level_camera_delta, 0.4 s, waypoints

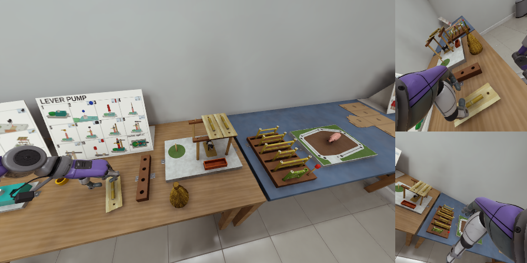R 401 78 118, 0 100 0, 0 0 100, 96, tips 15 -12 123, 21 106 124, 4 106 125, -13 107 122. L -336 481 212, 0 100 0, -90 0 -43, 12, tips 17 -28 107, 18 -66 108, 6 -44 74, -10 -40 66. Base. Head 0 45. Camera 549, 0 70 71, 100 0 0

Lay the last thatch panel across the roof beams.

R500500500 L499563500500499500499t500500500i500500500m500500500r500500500 B500500500
